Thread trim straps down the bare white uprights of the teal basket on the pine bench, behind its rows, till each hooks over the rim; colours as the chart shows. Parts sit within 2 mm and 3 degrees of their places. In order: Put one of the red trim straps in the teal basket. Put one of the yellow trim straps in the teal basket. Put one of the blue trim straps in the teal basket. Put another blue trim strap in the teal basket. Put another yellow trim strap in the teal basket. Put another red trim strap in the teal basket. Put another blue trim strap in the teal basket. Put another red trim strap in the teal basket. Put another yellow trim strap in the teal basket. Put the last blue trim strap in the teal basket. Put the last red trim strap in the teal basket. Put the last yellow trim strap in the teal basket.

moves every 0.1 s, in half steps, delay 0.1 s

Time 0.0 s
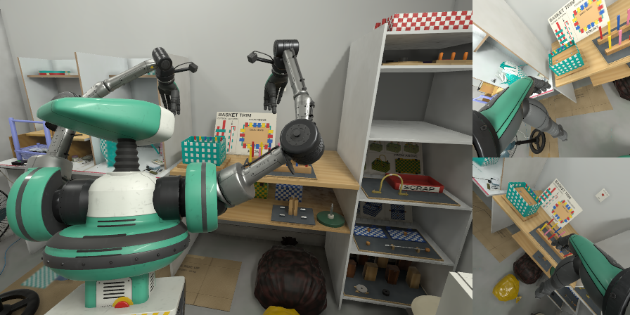C517 R531524482500600500490500600096t515488623i521606624m504606625r487607622l472604602e541536401 L439531498500600501510500401096t515512623i521394624m504394625r487393622l472396602e370523446

hold
Rm500498500
Ri498500500m500481499r500489501l500498501
Ri496500500m500456485r500458494l502476507
Ri495500500m502445462r502437467l506446496
Rm502458456r503449447l507439468
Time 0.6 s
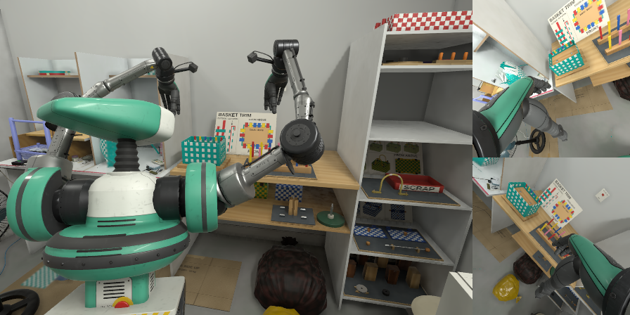C517 R531524482500600500490500600086t515488623i518605624m504573618r487578620l473590608e541536401 L439531498500600501510500401096t515512623i521394624m504394625r487393622l472396602e370523446

Ri498500500m502482469r502476456l505461455
Rr501496479l501489465
Rm500499494l500501483
Rm500500495r500500498
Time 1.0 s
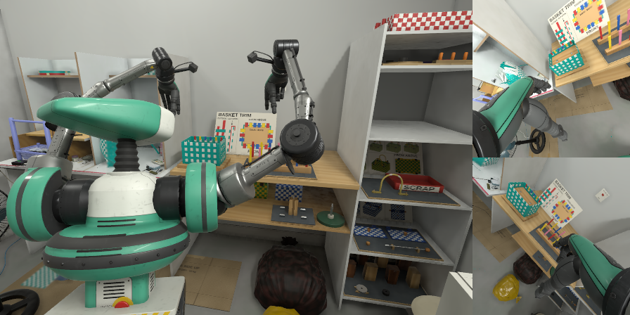C517 R531524482500600500490500600072t515488623i516605624m506544579r490539570l478539564e541536401 L439531498500600501510500401096t515512623i521394624m504394625r487393622l472396602e370523446

R499494497r500501496l501500497 L499494497
R500484496e506492501 L500484496e502488497
R501472494502500501500r500500498e512482500 L501470494502500501500e501474494
R502462492r500500499e512468496 L501460494e500460488
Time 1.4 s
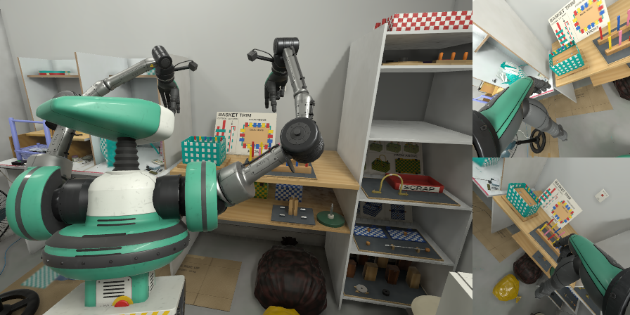C517 R531523482500600500490500600072t515488623i516605624m506544574r490540567l479539560e541536401 L439530497500600500510500401096t515512623i521394624m504394625r487393622l472396602e370522446

R500456493e508456495 L500454493e501454487
R498446496501500498500e503446495 L499446497e505450484
R498442499e500440493 L500444500501500498500e508450484
R500452500e501446491 L500452500e504452486
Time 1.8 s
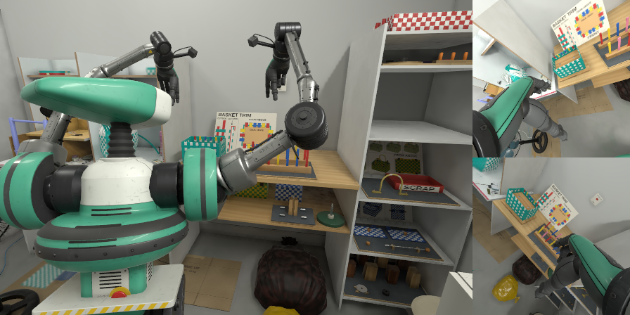C517 R531512480500600501490499600072t515488623i516605624m506544574r490540566l479539560e543526400 L439519496500600501510501401096t515512623i521394624m504394625r487393622l472396602e372512443

R500458500e503452490 L498458499e503456488
R500462500e505456491 L500462500e502458489
R500462500e503454490 L500462500e503456488
R499460502e502452492 L499460502e506456487
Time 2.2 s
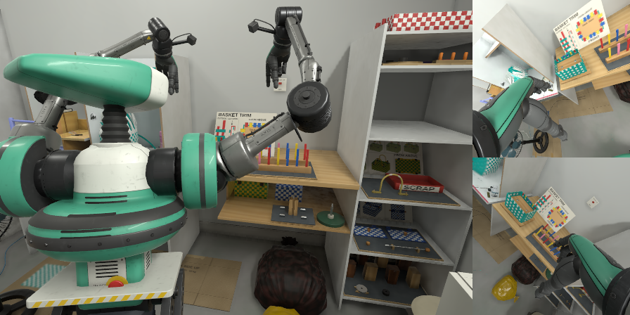C517 R531502480500600501490499600072t515488623i516605624m506544574r490540566l479539560e543515399 L439508496500600502510502401096t515512623i521394624m504394625r487393622l472396602e372502440

R500460500e502454492 L499460502e504458489
R500460500e502454492 L500460500e504458489
R501462503e502454492 L500462500e503460490
R501462503e501454494 L499462502e503460490
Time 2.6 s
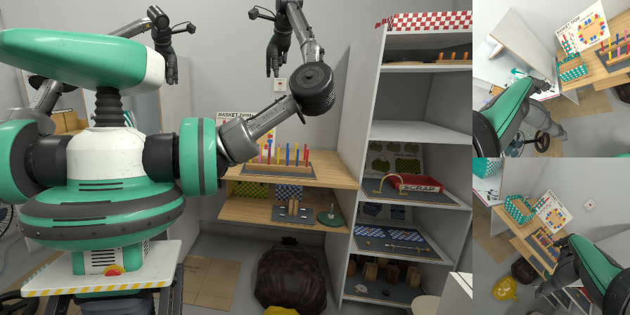C517 R531493480500600501490499600072t515488623i516605624m506544574r490540566l479539560e543504397 L439499496500600502510502401096t515512623i521394624m504394625r487393622l472396602e373493437

R499462502e501454494 L499462502e506460490
R499462502e501454494 L500462500e506460490
R500460500e500454496 L499462502e506460490
R500460500e500456496 L499462502500500500500e506462490
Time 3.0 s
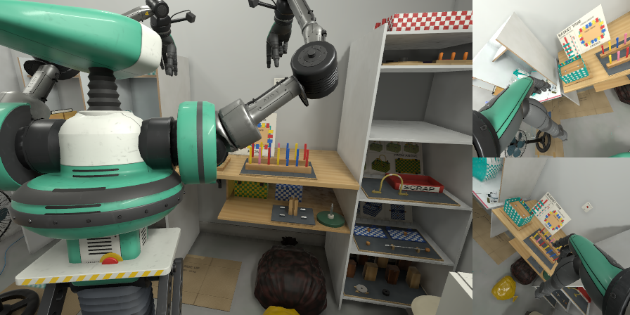C517 R531485481500600501490499600072t515488623i516605624m506544574r490540566l479539560e543494396 L439491496500600502510502401096t515512623i521394624m504394625r487393622l472396602e374484435

R499464502e499458497 L499466502e507464492
R498468503e501460498 L499468502e504466493
R500468504499500502500e501462498 L498468503e506466494
R501474503e504464498 L500474504e502468497
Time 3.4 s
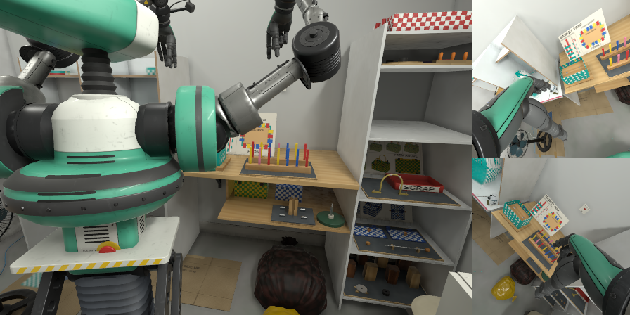C517 R531477481500600501490499600072t515488623i516605624m506544574r490540566l479539560e543485395 L439484497500600501510501401096t515512623i521394624m504394625r487393622l472396602e376476433

R499482502498500499500e507474497 L501484503498500499500e498474499
R499494502
L499500502
hold
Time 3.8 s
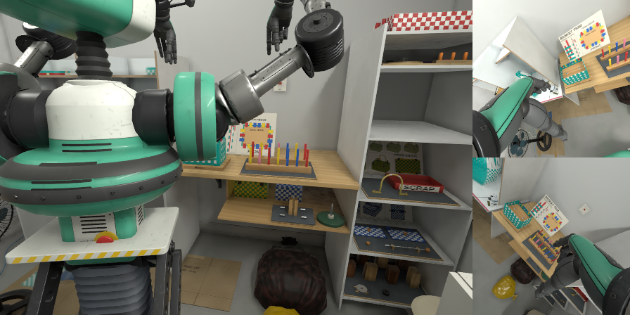C517 R531474482500600500490500600072t515488623i516605624m506544574r490540566l479539560e544479395 L439481497501600500510500400096t515512623i521394624m504394625r487393622l472396602e375471433

hold
hold
R503520499t500503501i500498501 L483512490499500502500
R508548502501502498500t500508501i500492501 L464532483497500501500
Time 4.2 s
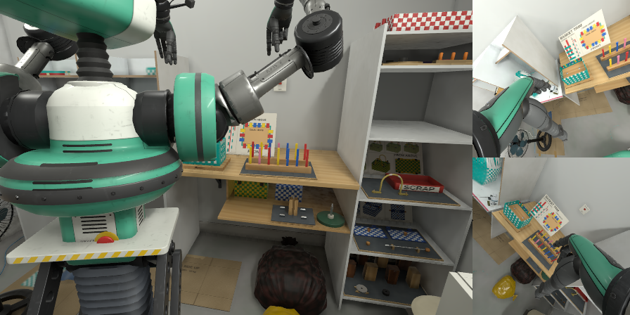C517 R531475482500600500490500600072t515488623i516605624m506544574r490540566l479539560e544480395 L439482498501600500510500400096t515512623i521394624m504394625r487393622l472396602e375472433

R512576507499504497500t500511501i500489501 L446550481496500500500
R514592511499504497500t500512500i500488500 L434560479494500499500
R516602512500504496500t500512500i500488500 L425568473491500499500
R517606510500504496500t500512500i500486500 L424572471491500499500
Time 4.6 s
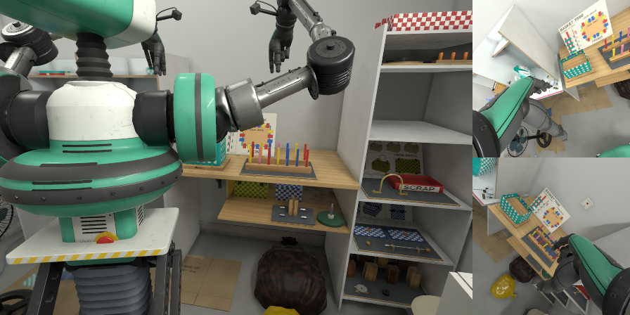C517 R534492484502600500493500600052t515501624i516592625m506544574r490540566l479539560e550492394 L427493493501600497510497401096t515512623i521394624m504394625r487393622l472396602e359475434

R514604511500504496500t500514500i500486500 L426570472493500500500
R513600513500504496500t500513500i500487500e498658569 L428568473493500500500
R513602513499504495500t500511500i500488500 L427568474490500501500
R520610510t500509500i500489500 L423570472490500501500
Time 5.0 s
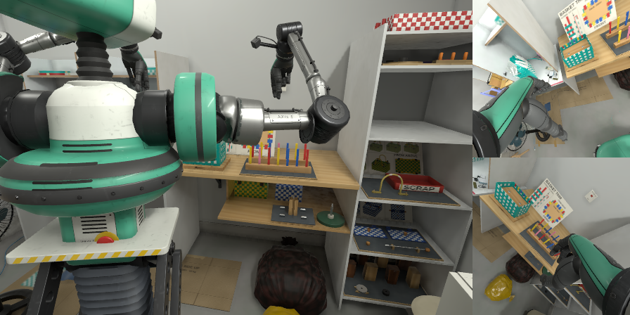C517 R537515487504600501496499600028t515516624i516575625m506544574r490540566l479539560e554523405 L411509487501600493510492401096t515512623i521394624m504394625r487393622l472396602e339483432

R518608509498504496500t500508500i500489500 L423572470491500499500
R519602507499506495500t500509500i499496500 L423572470493500500500
R516586505499506495500t500508500i500496500 L426576472493500500500
R513568506t500504500 L429578471491500499500
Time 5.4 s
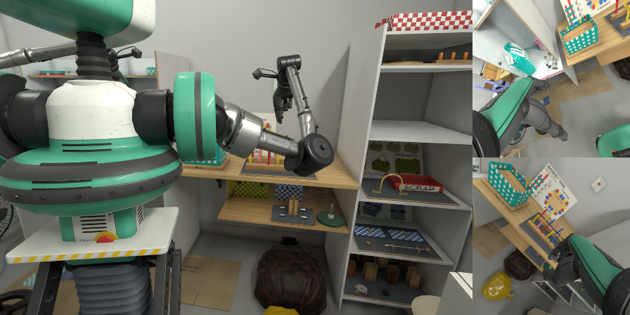C517 R541537489507600501499499600012t515527624i515565625m506544574r490540566l479539560e548547407 L394525481501599487510487401096t515512623i521394624m504394625r487393622l472396602e323493425

R507540504499502497500 L433582471491500499500
Rt501512496i502487496m500500498r500500498l500500498 L438586472493500500500
Rt500501500i500499500m501500500r500500499l500500499 L444590473493500500500
Rt501509497i501492497m500500499r500500499l500500499 L451592473493500500500
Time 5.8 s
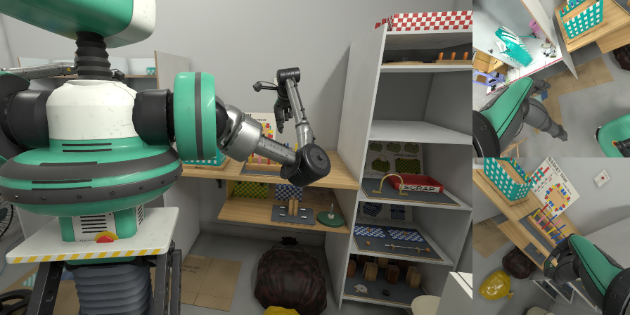C517 R542545490508600500501500600000t516535623i517557624m506544573r490540565l479539559e546553404 L380543475502598482510481402096t515512623i521394624m504394625r487393622l472396602e311504414

Rt499495502i498506502m500500501r500500501l500500501 L455596473493500500500
L462600475493500500500e478532459
Rt499495502i499506502 L466602475493500500500e482528461
L470602477494500499500
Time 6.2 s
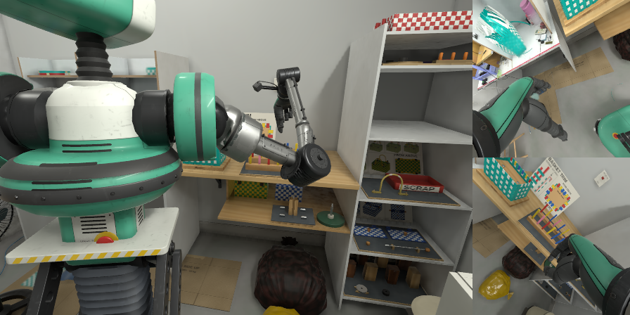C517 R542544490508600500501500600004t515533624i516560625m506544574r490540566l479539559e546553404 L371562470502597477510477403096t515512623i521394624m504394625r487393622l472396602e304513404

L472602476494500499500
L473604475493500500500
L473604475493500500500
L472602474494500499500
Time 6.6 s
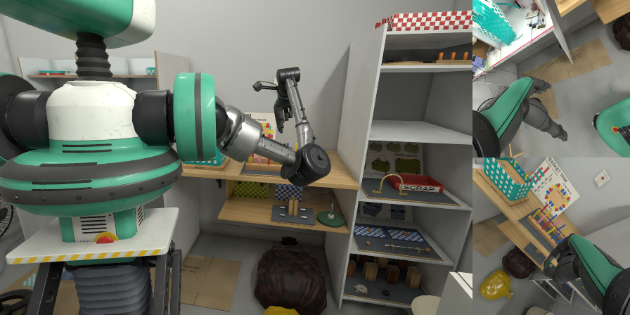C517 R542544490508600500501500600006t515531625i516562625m506544574r490540566l479539560e546553405 L365587464503596471509471405096t515512623i521394624m504394625r487393622l472396602e302519398

L471600466494500499500
L470598461493500500500
L471594452493500500500
L468590445496500500500
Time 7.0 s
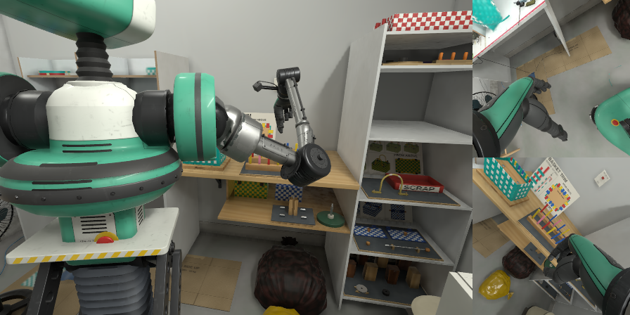C517 R542544490508600500501500600006t515531625i516562625m506544574r490540566l479539560e546553405 L358609456503594465509465407096t515512623i521394624m504394625r487393622l472396602e301525394

L467586438496500500500
L468580434494500499500
L466574428493500500500
L465570423493500500500
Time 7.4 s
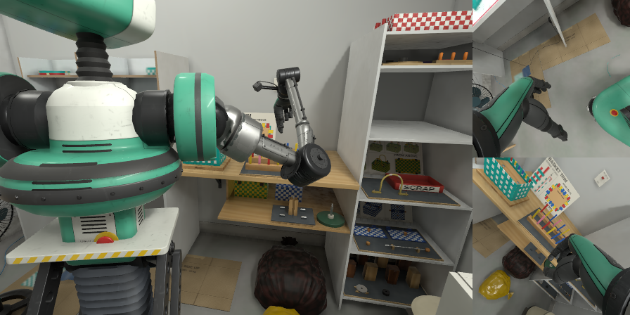C517 R542544490508600500501500600006t515531625i516562625m506544574r490540566l479539560e546553405 L351628442504592461508461409096t515512623i521394624m504394625r487393622l472396602e300528388

L467566419494500499500
L465564418494498499500
L466564417493500500500
L466564417493500500500
